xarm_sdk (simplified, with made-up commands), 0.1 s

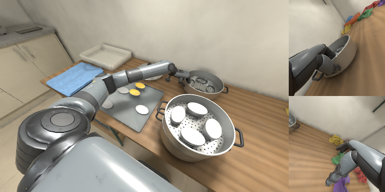R 400 -442 309, 0 0 -100, 90 -43 1, 96, tips 17 -13 122, 29 106 123, 6 107 125, -18 107 121. L 697 37 43, 19 -34 -92, -45 81 -39, 0, tips 16 -39 123, 24 -53 124, 6 -51 124, -13 -54 121. Base. Camera 119 38 502, 57 32 -76, 49 -87 0
right.set_servo_cartesian([400.1, -441.6, 308.7, 179.7, 0.0, 64.7])
right.set_gripper_position(850)
right.move_thumb(16.9, -12.7, 121.9)
right.move_index(29.1, 106.0, 123.5)
right.move_middle(5.6, 107.0, 124.6)
right.move_ring(-18.0, 106.8, 121.1)
left.set_servo_cartesian([697.1, 36.6, 42.5, -157.4, 0.0, -150.7])
left.set_gripper_position(0)
left.move_thumb(16.4, -39.1, 122.9)
left.move_index(24.1, -53.2, 123.8)
left.move_middle(5.6, -51.1, 124.2)
left.move_ring(-13.2, -54.1, 121.3)
base.move(0.0, 0.0, 0.0)

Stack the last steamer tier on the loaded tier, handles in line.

right.set_servo_cartesian([399.6, -441.7, 308.9, 179.7, 0.0, 64.7])
left.set_servo_cartesian([692.0, 34.6, 70.6, -156.9, 0.1, -150.9])
left.move_thumb(23.2, -77.8, 100.1)
left.move_index(22.0, -32.2, 112.2)
left.move_middle(5.6, -39.2, 117.4)
left.move_ring(-12.2, -46.1, 117.6)
